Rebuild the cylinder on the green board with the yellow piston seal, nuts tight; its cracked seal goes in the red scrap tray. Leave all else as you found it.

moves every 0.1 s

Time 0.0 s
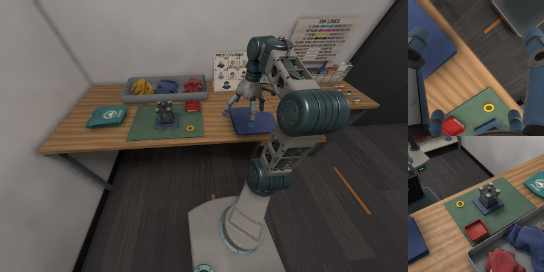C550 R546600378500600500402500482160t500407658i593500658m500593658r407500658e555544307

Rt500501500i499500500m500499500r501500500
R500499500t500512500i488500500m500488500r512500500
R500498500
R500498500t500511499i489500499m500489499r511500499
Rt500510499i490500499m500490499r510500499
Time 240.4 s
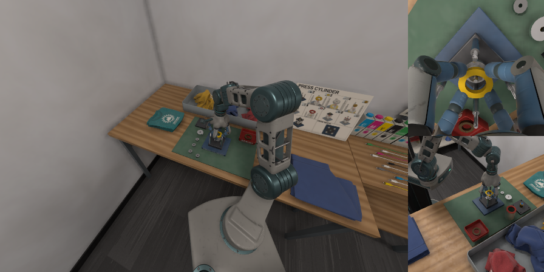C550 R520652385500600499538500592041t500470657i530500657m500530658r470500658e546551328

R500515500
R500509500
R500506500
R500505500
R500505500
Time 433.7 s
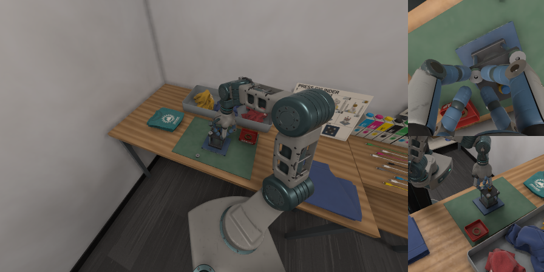C550 R524637374499600500501500600027t500477657i523500658m500523658r477500658e557549313

R500506500500489500500
R500508500
R500508500
R500508500
R500507500
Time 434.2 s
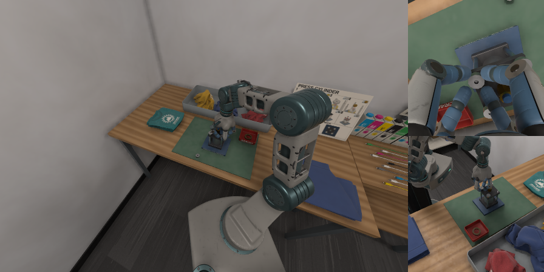C550 R524641374500600500497500600027t500477657i523500658m500523658r477500658e556549314

R500504500
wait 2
R500500500
hold
Rt500505500i494500500m500494500r505500500
hold
Rt500505500i494500500m500494500r506500500
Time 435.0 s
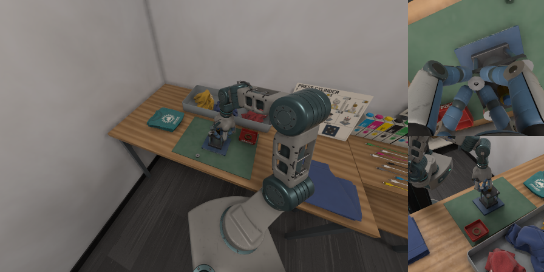C550 R524641374499600500497500600023t500479658i521500658m500521658r479500658e556549315

Rt500505498i491500496m500491496r508500496
Rt500516491i475500485m500475485r524500486
Rt500525484i461500472m500462472r537500473
R500500500500507500500t500525483i461500471m500461471r538500472
R500499500500519500500t500520488i468500479m500468479r531500480
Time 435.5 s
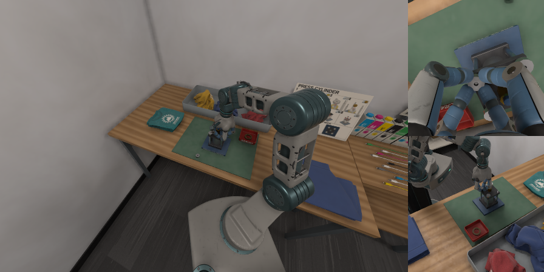C550 R524642374499600500500500600017t500482656i518500657m500518657r482500657e556549315

R500499500500527500500t500519489i469500480m500470480r529500481
R500499500500529500500t500518490i470500481m500471481r529500482
R500499500500529500500e501504500
R500499500500529500500
R500499500500530500500t500521488i466500477m500467477r533500478
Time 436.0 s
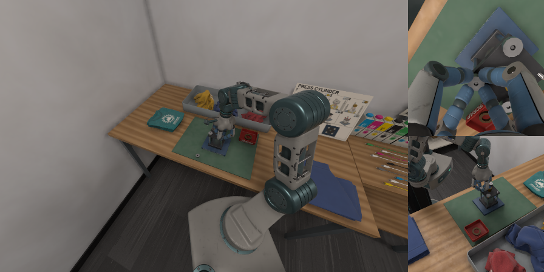C550 R524642374500600500550500587018t500482656i519500658m500518657r482500657e556550314

R500499500500530500500t500523486i463500473m500463473r536500474
R500499500500523500500t500526484i460500469m500460469r539500470
R500499500500512500500
hold
hold
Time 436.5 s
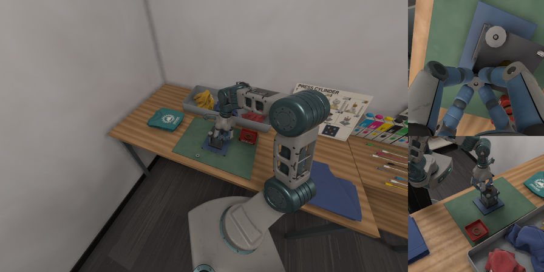C550 R524642374500600500574500567017t500482656i518500657m500518657r482500657e556550314

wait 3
R500498500
hold
hold
Rt500514493i477500487m500478487r522500487
Rt500501500i501500500m500501500r501500500
Rt500498500i502500500m500502500r498500500
Rt500496500i504500500m500504500r496500500
Rt500496499i503500499m500503499r496500499
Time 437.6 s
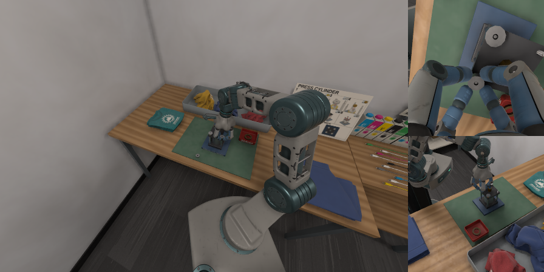C550 R524642374500600500574500567023t500479657i522500658m500521658r479500658e556550314

hold
Rt500499500i503500500m500503500r497500500
Rt500499501
Rt500499501
hold
Rt500499500
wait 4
R500501500
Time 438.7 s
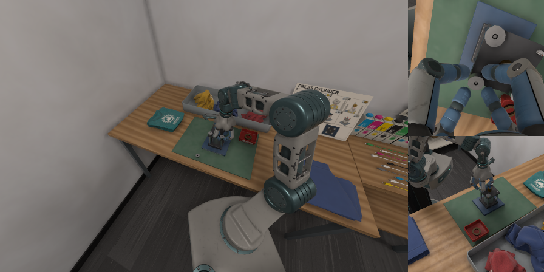C550 R524642374500600500575500567031t500475657i525500658m500525657r475500657e556550314

hold
hold
hold
R500496500500483500500
R500490500500466500500
R500482500500459500500
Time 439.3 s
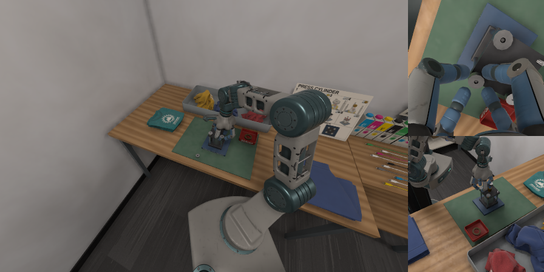C550 R524640374500600500556500583031t500475657i525500658m500525657r475500657e556549314

R499475499500458500500
R490471497500458500500
R478472493500459500500
R466485489500459499500
R458500486500458499500
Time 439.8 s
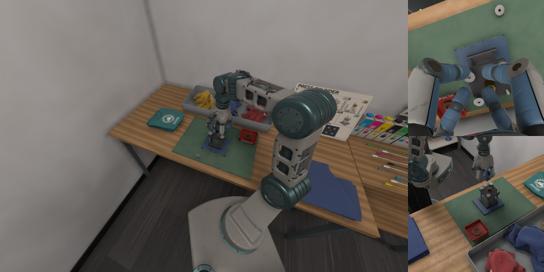C550 R516627371500600501483499598031t500475657i525500658m500525657r475500657e555547311

R456510485499458499500
R458516485499459500500
R465526487500459500500
R472536490500458501500
R478540493500458501500e482512509
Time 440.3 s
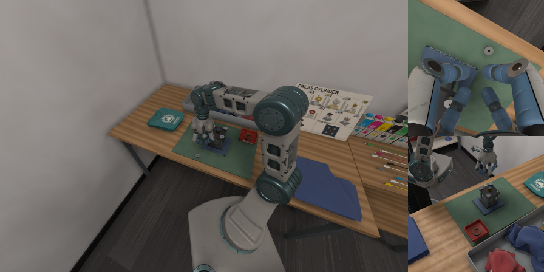C550 R496639364500600500418500558031t500475657i525500658m500525657r475500657e544549316

R482540494500459500500
R486534495501459501500
R489526496500462501500
R494514498500476500500
R498504499501491500500
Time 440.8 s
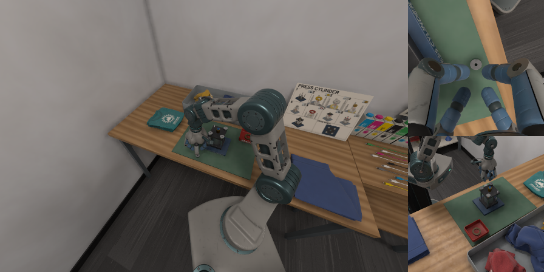C550 R489654361500600499400500495031t500475657i525500658m500525657r475500657e536554320

hold
hold
hold
R500513500
R501526500
